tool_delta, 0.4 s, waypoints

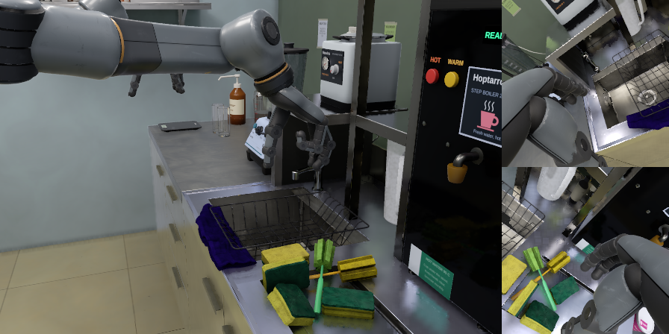R 73 239 742, -12 99 -6, 94 13 30, 70, tips 17 3 124, 28 90 125, 6 89 125, -13 41 67. L -231 170 1093, 0 100 0, -88 0 -47, 96, tips 17 13 122, 29 -106 123, 6 -107 125, -18 -107 121. Camera 519, 0 32 95, 100 0 0

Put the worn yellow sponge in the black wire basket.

R499500500500500500501t500501500i500501499m500502500r500499500 L500500501500500500500
